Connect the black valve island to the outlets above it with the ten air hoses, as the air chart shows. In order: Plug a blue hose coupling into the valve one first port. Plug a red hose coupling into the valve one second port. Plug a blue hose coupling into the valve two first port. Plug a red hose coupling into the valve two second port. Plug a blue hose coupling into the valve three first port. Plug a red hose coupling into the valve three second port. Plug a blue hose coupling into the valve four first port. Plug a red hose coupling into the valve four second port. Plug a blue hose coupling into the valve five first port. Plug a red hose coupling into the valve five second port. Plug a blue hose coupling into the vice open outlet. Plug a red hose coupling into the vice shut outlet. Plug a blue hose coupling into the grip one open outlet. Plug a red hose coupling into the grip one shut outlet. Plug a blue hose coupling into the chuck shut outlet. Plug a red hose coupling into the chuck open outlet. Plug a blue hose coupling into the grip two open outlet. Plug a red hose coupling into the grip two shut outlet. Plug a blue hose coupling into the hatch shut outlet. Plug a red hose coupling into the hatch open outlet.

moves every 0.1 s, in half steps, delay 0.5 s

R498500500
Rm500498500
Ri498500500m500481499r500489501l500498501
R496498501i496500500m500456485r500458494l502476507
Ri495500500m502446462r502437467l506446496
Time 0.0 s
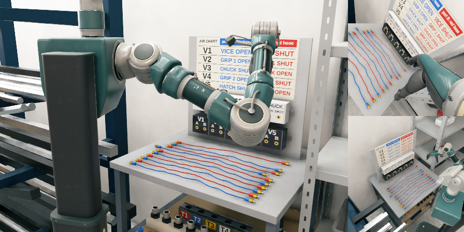C515 R570548530501600500521500598096t515488623i521606624m504606625r487607622l472604602e546554449

Rm502460457r503451448l507440468
Ri498500500m502484470l505463455
Rl501490466
Rm500499494l500500486
Ri500499500m500500496r500500495l500501494
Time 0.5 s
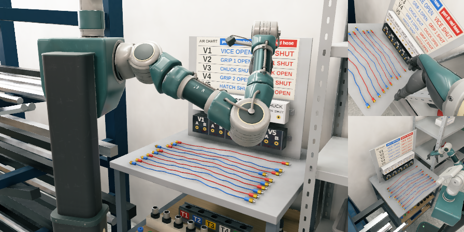C515 R570548530500600500521500598085t515488623i518605624m504571616r487575620l473588608e546555449

R497516495t500506501i500494501m500500497
R496542484t500511501i500489501
R494544482t500512501i500486498
Rt500511499i500486492
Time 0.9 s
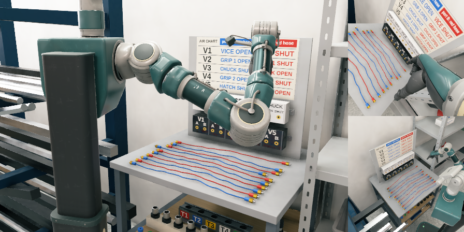C515 R570548530500600500521500598072t515488623i515605624m506544578r490540571l479538564e546554449

R496504499t500511493i500487484
Rt500513485i500489486
Rt500510484i501490491
Rt501508489i502490497
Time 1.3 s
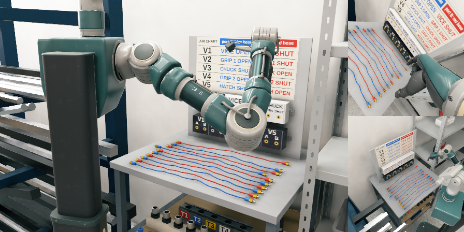C515 R569555527500600500521500598055t515498624i515593625m506544575r490540566l479539560e542559446

Rt501511495
R496498501t501510498i500495500
Rt501508500
Rt500503499i501494498m500500498r500501499l500500499
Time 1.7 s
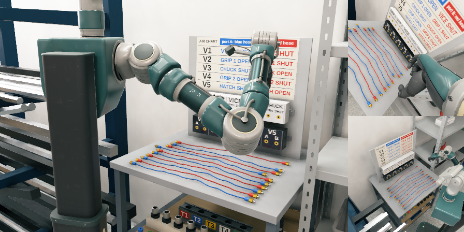C515 R569555527500600500521500598033t516513614i516577609m506544575r490540566l479539560e541559446

Rt499496500i500498500m501500500r500501500l501500500
Rt501500500i500499501m500500501
Rt501502500m500500501
Rt501504500
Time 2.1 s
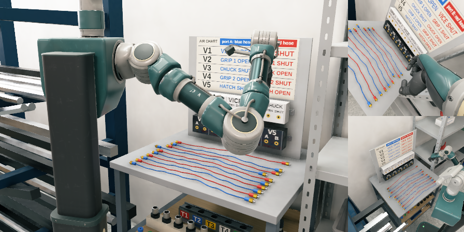C515 R569555527500600500521500598017t517525606i517568607m506544574r490540566l479539560e541559446

Rt500506498i501493497m500500499r500500499l500500499 B500500499
Rt500501500i500499500m499500500r500499500l499500500 B502499490
Rm500500501 B504496475
Rm500500501 B507494459
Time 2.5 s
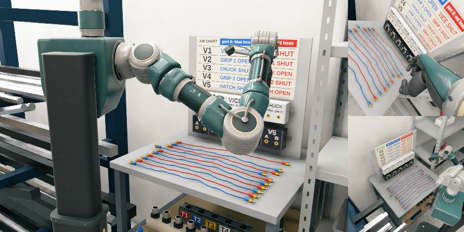C515 R569555527500600500521500598015t517525606i517566608m506544574r490541566l479539560e541559446

Rl501500500 B509492446
Ri500501500 B510490437
Rr500501500 B511489431
B511489431
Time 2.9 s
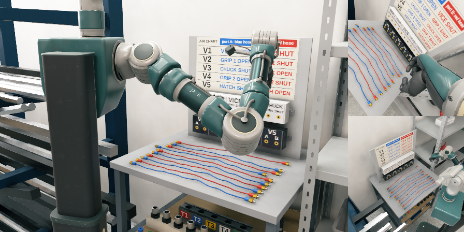C515 R570555525501600500523500597009t518530606i518563607m506543574r490540566l479539559e541559445

B511490434
B509492442
B508493453
B505495467
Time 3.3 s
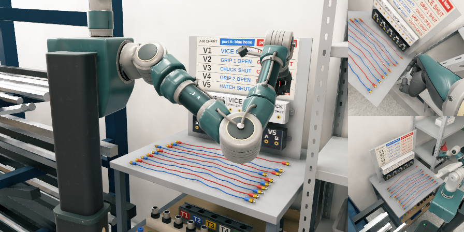C515 R580555505500600500539500592011t518528606i518565608m506543575r490540566l479539560e538559432

R498498501 B503498483
hold
hold
hold
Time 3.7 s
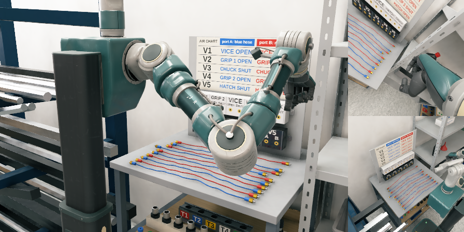C515 R586555481500600500556500583011t518528606i518566608m506543575r490540566l479539560e531559417

hold
hold
R498494501
R498478501e500482500
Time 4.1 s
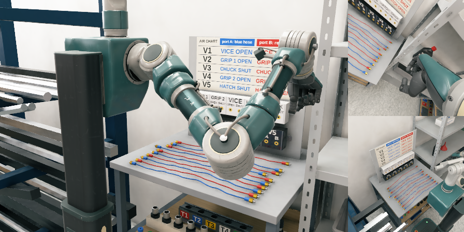C515 R586555475501600500560500580011t518528606i518566608m506543575r490540566l479539560e528559412

R498464501e498464500
R497460503e496458499
R498468501e496466499
R498480501e498482500
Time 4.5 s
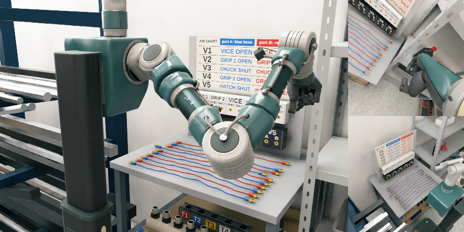C515 R586555475500600500560500580011t518528606i518566608m506543575r490540566l479539560e528559412

hold
hold
hold
hold
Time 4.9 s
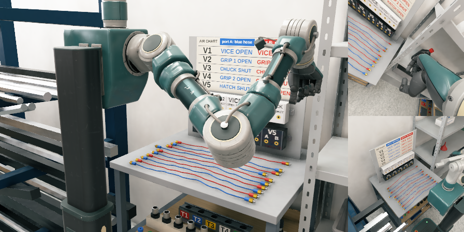C515 R586548475501600500560500580011t518528606i518566608m506543575r490540566l479539560e528553412

R498520531497500495500
R499544560494500492500
R495560577492500490500
R489568582491500487500
R480572579491500487500
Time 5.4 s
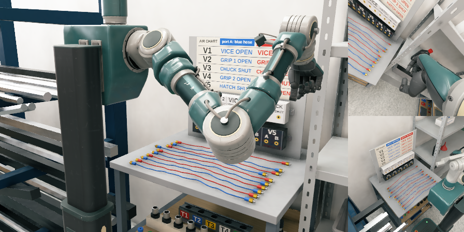C515 R586546475500600500560500580011t518528606i518566608m506543575r490540566l479539560e528550412

R472574577491500485500
R465576572489500485500e522482504
R460578568489500485500e532476510
R453580562489500485500e539478516
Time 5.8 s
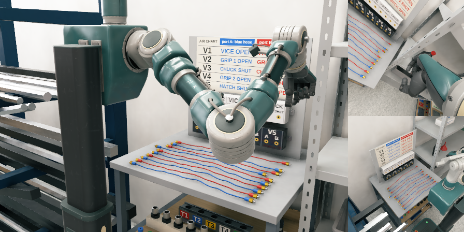C515 R587554485505600496560500580011t518528606i518566608m506543575r490540566l479539560e529550413

R449580555489500485500e547480526
R450574541491500485500e550474529
R453568529493500488500e547478533
R451570521492500490500e521524532
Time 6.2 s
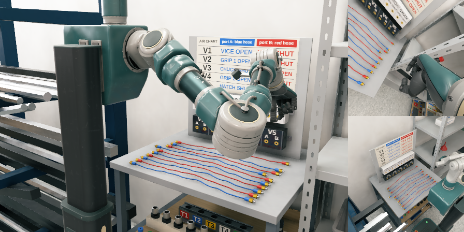C515 R582570501515598488560501580011t518528606i518566608m506543575r490540566l479539560e534547414

R443580512492500490500
R435588502492500490500
R434588483491498487500
R440580468492498490500e453536484
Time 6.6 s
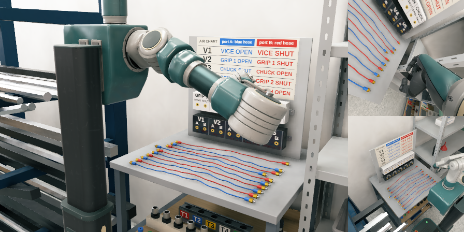C515 R573587513526595480560500580011t518528606i518566608m506543575r490540566l479539560e545541420

R455566458
R471548462
R485524480
hold
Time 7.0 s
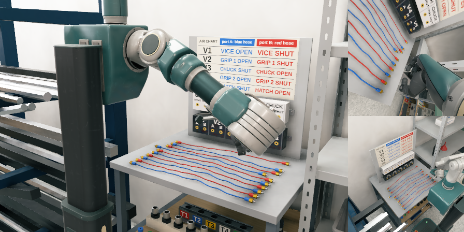C515 R563604515533591475561500579011t518528606i518566608m506543575r490540566l479539560e543553426

hold
hold
hold
R513522491
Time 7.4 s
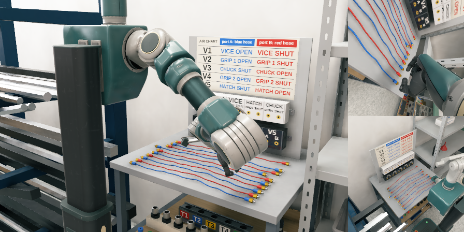C515 R554618508537588472560500580011t518528606i518566608m506543575r490540566l479539560e535557421

R527546484498498500500
R530554481
R527550482500498498500
R520540487
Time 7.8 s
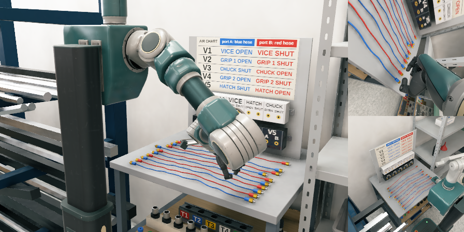C515 R553619507537588472560500580011t518528606i518566608m506543575r490540566l479539560e534557421

R515532491
R508524494
R503518497
R500514498
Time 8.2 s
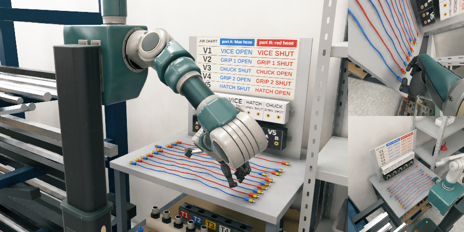C515 R558627504537588471560501580011t518528606i518566608m506543575r490540566l479539560e534556420

R500512500e505500503
Re506496501
hold
hold
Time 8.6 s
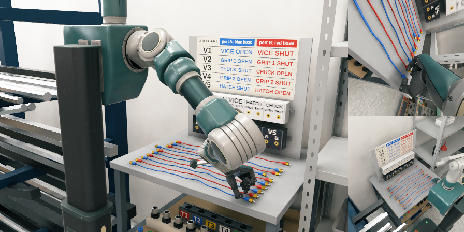C515 R562634502538588472559500580011t518528606i518566608m506543575r490540566l479539560e533557420

hold
R498500501
R498504501
R498506501
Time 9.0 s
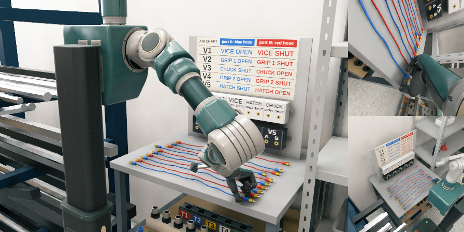C515 R562637501538588472559500581011t518528606i518566608m506543575r490540566l479539560e533557420

R498506501
R500498500
R500496500
hold
hold
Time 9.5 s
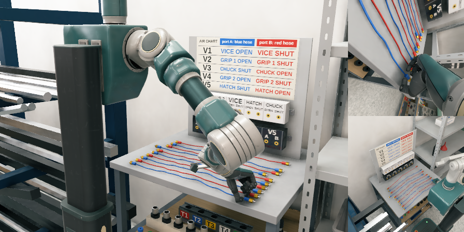C515 R562637502538588472559500580011t518528606i518566608m506543575r490540566l479539560e533558420

hold
hold
R498502501
R498504501
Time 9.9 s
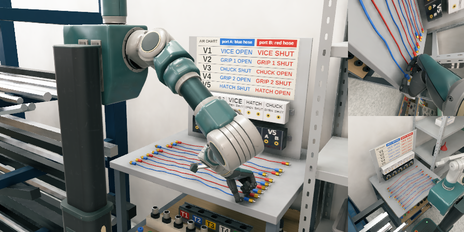C515 R562637502538588472559500580011t518528606i518566608m506543575r490540566l479539560e533558420

hold
hold
hold
hold
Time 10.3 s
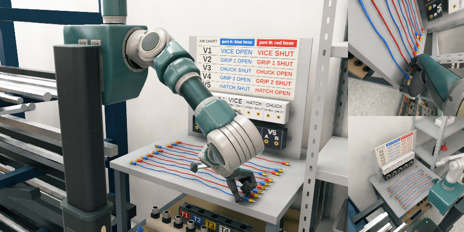C515 R562637502538588472559500580011t518528606i518566608m506543575r490540566l479539560e533558420

Rt500503500i500497500
R498502501t500505500i501495500
hold
Ri501495500
